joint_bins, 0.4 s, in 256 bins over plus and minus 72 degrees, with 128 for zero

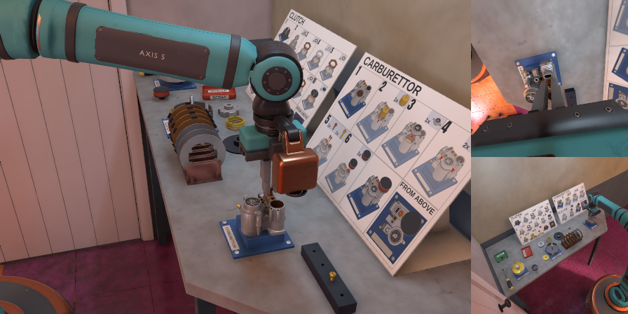R joints 12 10 92 0 78 75, 743 -144 106, 1 0 -100, 100 6 1, 8. Camera 527 -830 581, 18 85 -50, 98 -21 0

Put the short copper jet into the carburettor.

128 128 129 128 127 128 0
